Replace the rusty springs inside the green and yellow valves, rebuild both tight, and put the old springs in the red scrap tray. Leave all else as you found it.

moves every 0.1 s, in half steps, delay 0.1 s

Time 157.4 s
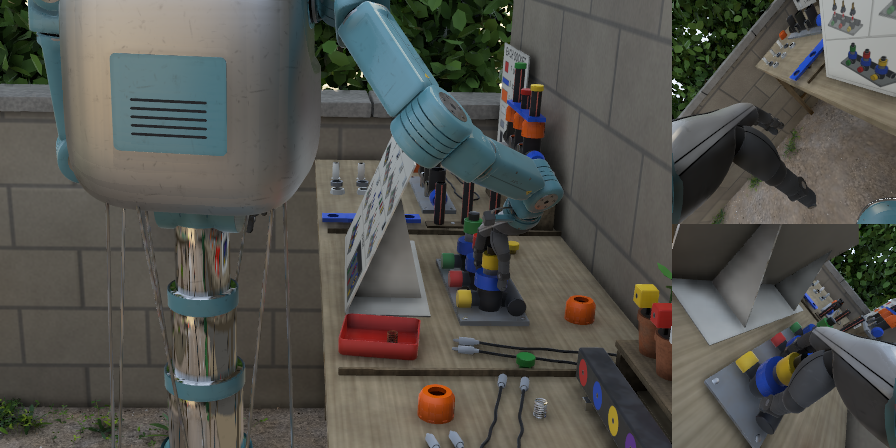C518 R574649641500600499482501598062t516508625i521585626m504585626e534569577 L462644702500600500487500401096t515512623i521394624m504394625e388601656

R499500502502552499500t499504500i501500500m500496500
R501500502500498500500t500504500m500499500
R500502500498440501500t500503500i500498500m500498500e558486509
R500502500500404500500t501521497i499485498m500492498
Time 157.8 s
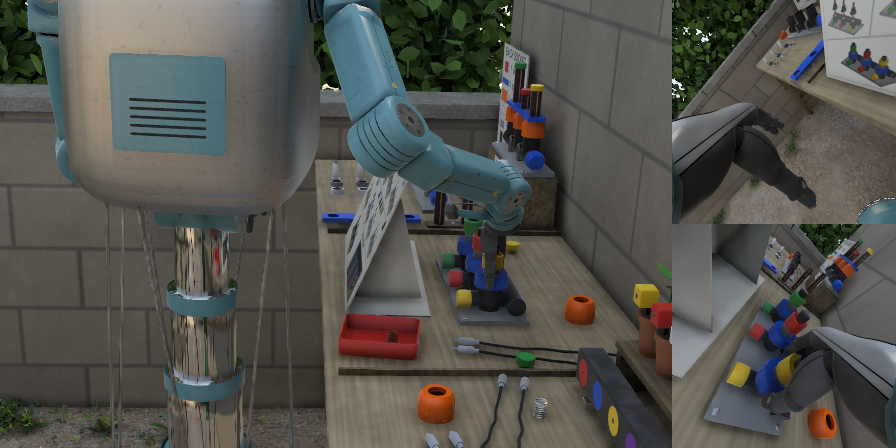C518 R574649641500600500521500598055t515511625i521583626m504581626e522572575 L462644702500600500487500401096t515512623i521394624m504394625e388600656

R501500502501390502500t502538490i499474495m501485496
R499500502500386500500t503545485i499470493m501483495
R499498502500386500500t503541487i499473494m501485496
R499498502500386500500t502538489i499475495m501485497
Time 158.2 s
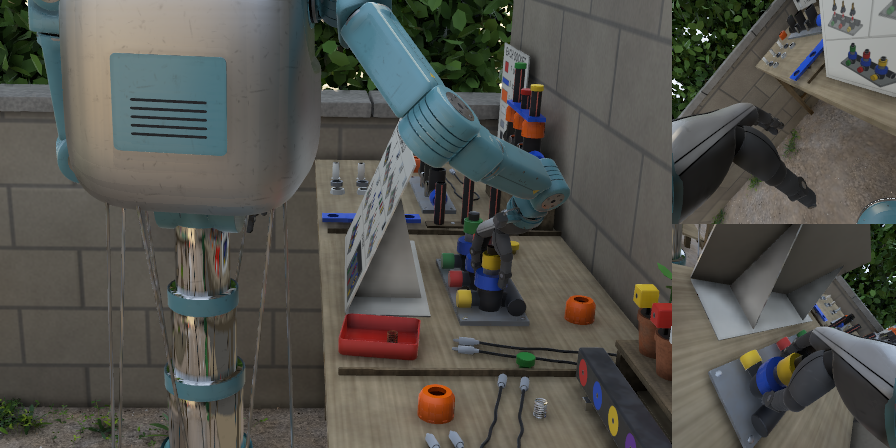C518 R574649641501600500447500585051t516514624i522580625m504579625e541569582 L462644702500600500487500401096t515512623i521394624m504394625e388600656

R499498502498386501500t501530493i499480497m501488498
R498498501498388501500t500523496i499485498m501490499
R500498500498388501500t500516498i499490499m500493499
R500500500500386500500t499511498i499493499m500495499e555474564
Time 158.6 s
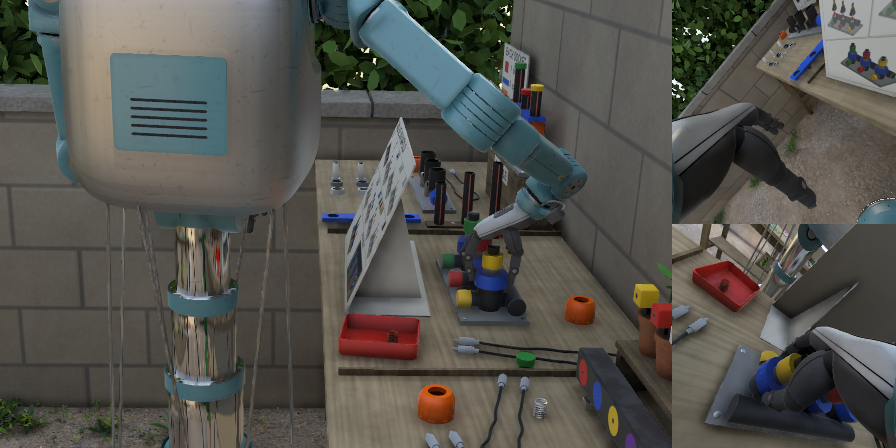C518 R574649641500600500402500518051t516514625i522580625m504579626e558566596 L462644702500600500487500401096t515512623i521394624m504394625e388600656

R500500500500386500500t499509499i499495500
R500498500500388500500t499507499i499496499m501496499
R501498502500388500500t499510499i499494499m501495499
R501500502500406500500t499507500i500496500m501497500
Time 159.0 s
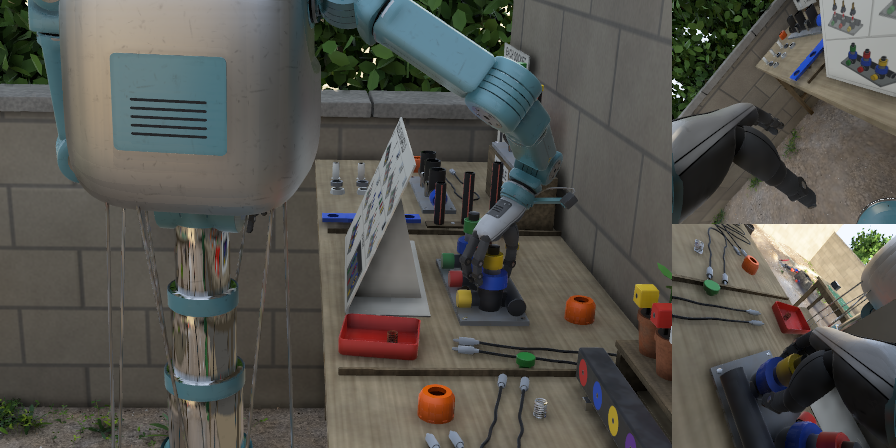C518 R574649641500600500421500439053t516512624i522581626m504579626e567561607 L462644702500600500487500401096t515512623i521394624m504394625e388600656

R501498502500448500500t500501500i500499500m500499500
Rt500499500i500501500m500501500
R500500500t500498500i500501500m500501500
Rt500498500i500502500m500502500
